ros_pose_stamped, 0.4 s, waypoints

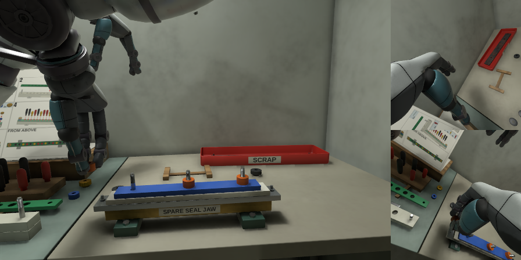R 464 207 124, 1 -1 -100, 84 54 0, 12, tips 21 41 153, 34 71 154, 9 74 155. L 676 360 311, 0 0 -100, -100 0 0, 119, tips 21 14 152, 30 -130 154, 6 -130 154. Base. Camera 231 -173 242, 83 53 -17, 53 -85 -3
right_pose: {position: {x: 0.4642, y: 0.2072, z: 0.1241}, orientation: {x: 0.478, y: 0.878, z: -0.002, w: 0.004}}
right_gripper: {position: 0.0115}
right_thumb: {thumb_x: 0.0212, thumb_y: 0.0409, thumb_z: 0.1534}
right_index: {index_x: 0.0339, index_y: 0.0714, index_z: 0.1543}
right_middle: {middle_x: 0.0089, middle_y: 0.0741, middle_z: 0.1546}
left_pose: {position: {x: 0.6760, y: 0.3600, z: 0.3113}, orientation: {x: 0.707, y: -0.707, z: 0.000, w: 0.001}}
left_gripper: {position: 0.1190}
left_thumb: {thumb_x: 0.0214, thumb_y: 0.0135, thumb_z: 0.1519}
left_index: {index_x: 0.0299, index_y: -0.1296, index_z: 0.1536}
left_middle: {middle_x: 0.0058, middle_y: -0.1301, middle_z: 0.1545}
base: {forward: 0.0000, left: 0.0000, turn_left: 0.000}

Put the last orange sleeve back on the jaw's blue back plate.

right_pose: {position: {x: 0.4884, y: 0.1650, z: 0.1397}, orientation: {x: 0.469, y: 0.883, z: -0.005, w: 0.004}}
right_gripper: {position: 0.0001}
right_thumb: {thumb_x: 0.0223, thumb_y: 0.0537, thumb_z: 0.1502}
right_index: {index_x: 0.0331, index_y: 0.0667, index_z: 0.1531}
right_middle: {middle_x: 0.0081, middle_y: 0.0677, middle_z: 0.1523}
left_pose: {position: {x: 0.6763, y: 0.3599, z: 0.3124}, orientation: {x: 0.707, y: -0.707, z: 0.000, w: 0.000}}
